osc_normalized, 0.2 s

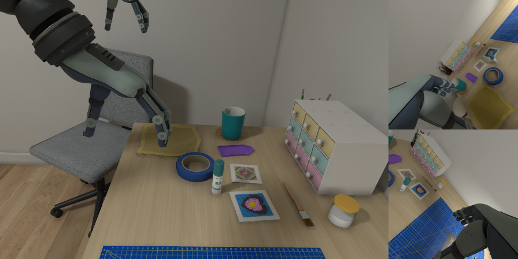R 502 -43 1035, 0 0 -100, 100 0 0, 81, tips 13 -10 103, 18 89 104, 3 90 105, -11 90 102. L 422 375 1110, 0 0 -100, -100 1 0, 81, tips 13 8 104, 18 -86 105, 3 -86 105, -10 -87 102. Camera 577 -349 1208, 5 88 -48, 100 -3 5

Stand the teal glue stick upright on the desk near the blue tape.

[0.000, 0.000, 0.000, 0.000, 0.000, 0.000, -1.00, 0.000, 0.000, 0.000, 0.000, 0.000, 0.000, 0.000, 0.000, 0.000, 0.000, 0.000, 0.000, 0.157, -0.134, -0.140, 0.009, -0.007, -0.066, -0.56, 0.001, -0.040, -0.002, 0.000, 0.044, 0.000, 0.000, 0.045, 0.000, 0.000, 0.048, 0.001]
